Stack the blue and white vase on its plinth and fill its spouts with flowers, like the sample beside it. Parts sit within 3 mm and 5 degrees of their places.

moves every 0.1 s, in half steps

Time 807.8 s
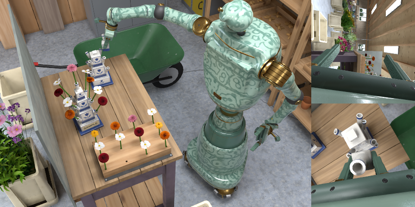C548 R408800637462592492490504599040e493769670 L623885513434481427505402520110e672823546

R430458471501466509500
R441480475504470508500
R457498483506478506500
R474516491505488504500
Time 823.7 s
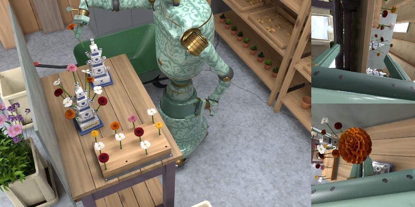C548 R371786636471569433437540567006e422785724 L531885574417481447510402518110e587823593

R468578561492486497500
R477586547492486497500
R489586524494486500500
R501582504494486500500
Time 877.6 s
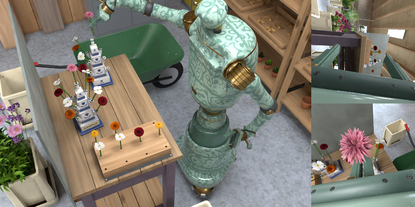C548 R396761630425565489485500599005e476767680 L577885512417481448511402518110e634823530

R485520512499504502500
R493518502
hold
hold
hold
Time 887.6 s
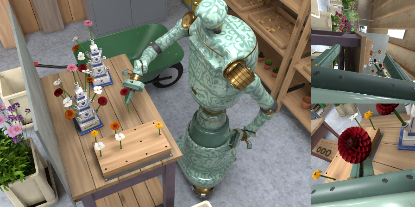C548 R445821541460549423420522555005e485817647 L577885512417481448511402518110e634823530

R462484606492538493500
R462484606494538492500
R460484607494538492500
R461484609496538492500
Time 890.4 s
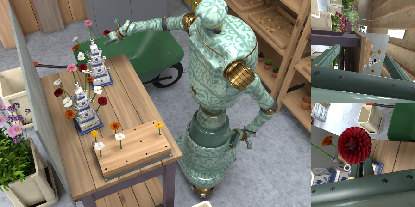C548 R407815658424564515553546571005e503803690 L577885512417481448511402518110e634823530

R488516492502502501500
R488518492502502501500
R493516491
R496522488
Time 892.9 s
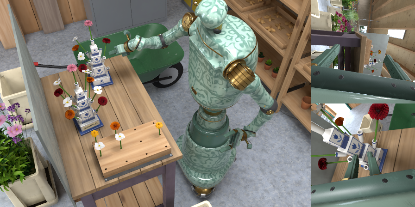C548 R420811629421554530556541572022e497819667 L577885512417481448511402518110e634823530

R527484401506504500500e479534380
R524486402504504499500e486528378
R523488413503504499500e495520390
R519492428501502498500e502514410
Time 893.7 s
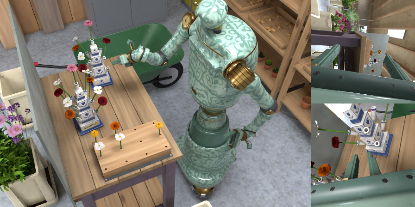C548 R426807605423554533558538572022e495826634 L577885512417481448511402518110e634823530

hold
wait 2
B500506504
B501515511
B501526520
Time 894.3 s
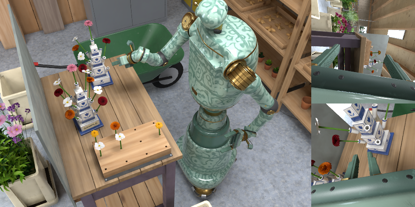C548 R426808604423554533557539572022e495826631 L578884511417481448510402519110e635823529

B501535527
B501543533
B501549537
B501552539
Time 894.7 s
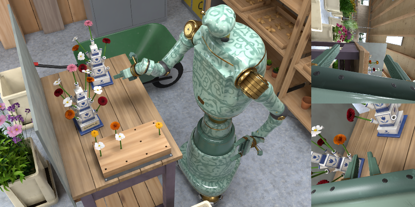C548 R432808572420554525550539578022e497826607 L592884494423481440508402519110e647823519

B501552539
B501550538
B501545534
B501539530
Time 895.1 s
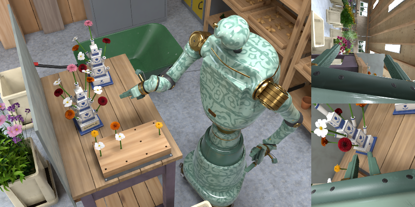C548 R443807536417554516541538583022e503826579 L610885477430481431506402520110e661823508

B501530523
B500519515
B500509507
hold
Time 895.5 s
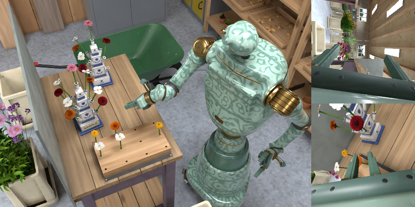C548 R449807521417554512537538585022e507826567 L619885470433481428506402520110e668823504

hold
hold
hold
hold
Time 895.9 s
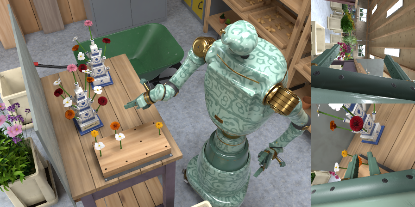C548 R448807522417554512537539585022e507826567 L618885471433481428505402520110e668823504

hold
R501506473
R506514443
R509526416503504497500
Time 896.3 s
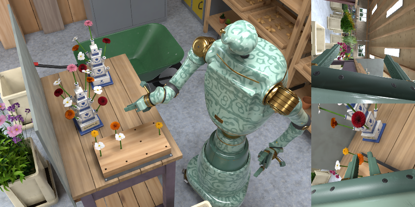C548 R449809516417554512537538584022e507825564 L618885471433481428505402520110e668823504

R510536402506506494500
R511548398510508491500
R510556402513510488500
R505564408517512483500
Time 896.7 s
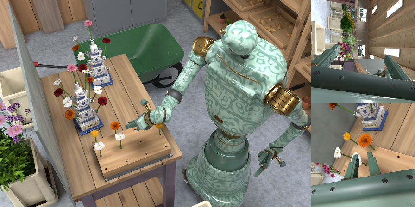C548 R450819496421558521545530584022e510820545 L618885471433481428505402520110e668823504

R502570418518514479500
R496570439518516479500
R490564462517516481500
R484550490512510485500
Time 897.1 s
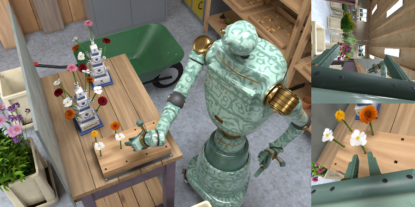C548 R449833482434564539558511581022e512807528 L618885471433481428505402520110e668823504

R480536510505504491500
R483520513501502496500
R494508506
hold
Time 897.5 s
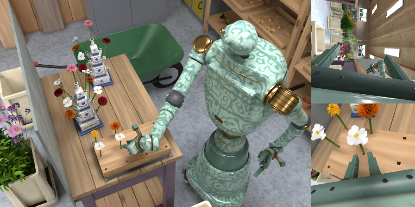C548 R446838484437565543560506579022e510804527 L618885471433481428505402520110e668823504

hold
R487510508502500501500
R473520516504500501500
R465526520
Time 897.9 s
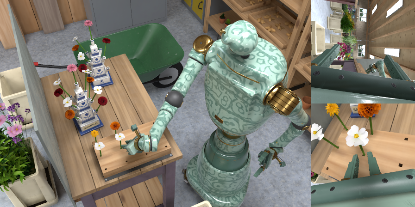C548 R443840485437564544561506579022e508803527 L619885471433481428505402520110e668823504

R467528520
R474524520
R482518515
R489510507
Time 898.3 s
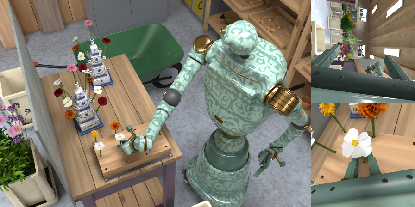C548 R438845489437564544560505580022e506803529 L618885471433481428505402520110e668823504

hold
hold
R502498501500500500487
hold
hold
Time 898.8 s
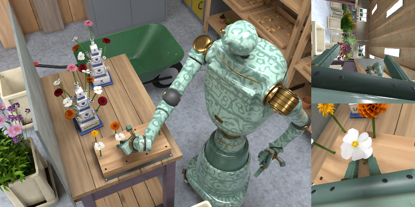C548 R437845489437564544560505580022e505803529 L618885471433481428505402520110e668823504

hold
hold
hold
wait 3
R500500500500500500503
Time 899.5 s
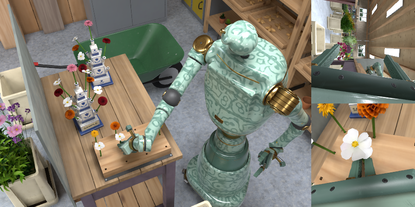C548 R437845489437564544560505580009e505803529 L618885471433481428505402520110e668823504

R500500500500500500503
R501498498500500500495
hold
hold
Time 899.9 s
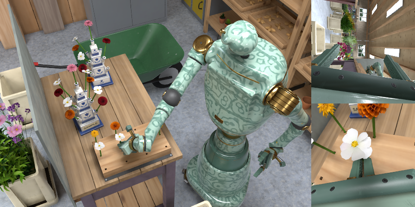C548 R437845489437564544560505579006e506803529 L618885471433481428505402520110e668823504

hold
hold
R502478501
R501452503e491506514
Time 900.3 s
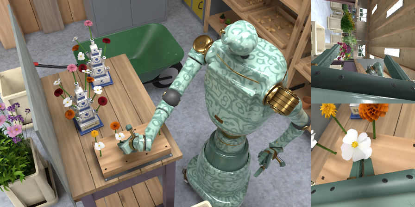C548 R437842489437564544560505580006e505803529 L618885471433481428505402520110e668823504

R502432505499498502500e491506514
R506422508497498501500e495510513
R512428526496498501500
R519442547490496503500
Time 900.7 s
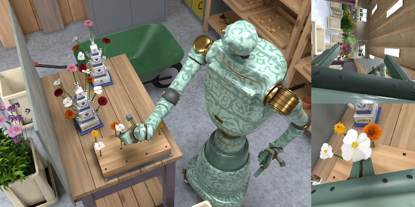C548 R439829491436565541559508581006e505807533 L618885471433481428505402520110e668823504

R523454572490496505500
R525460592489496507500
R523464604490496509500
R517468608492498510500e528556570
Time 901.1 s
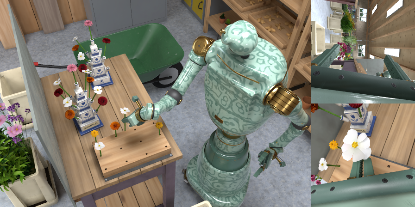C548 R445819511430565531554519582006e510821547 L618885471433481428505402520110e668823504

R508470609494500511500e527546563
R501470611495500513500e518536568
R495470609495500513500e505526576
R488468610495502513500e496516583
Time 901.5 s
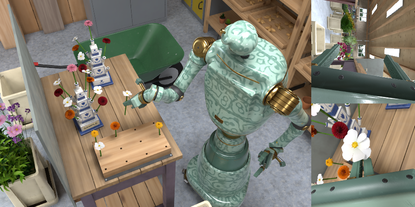C548 R445813534425560527551528581006e513829562 L619885471433481428505402520110e668823504

R483468608495502513500e490508588
R477470606497502514500e489502592
R475470606497502514500e487496595
R471470604496502511500e489488598
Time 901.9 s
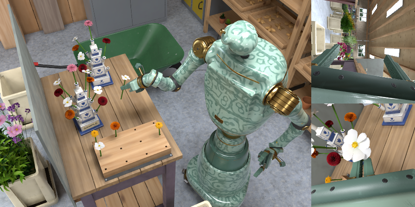C548 R441807554420554526549534580006e511830582 L618885471433481428505402520110e668823504

R467470605496504511500e490480598
R465470604499504510500e496474601
R466472602499502510500e501470598
R464472602497502509500e506466596
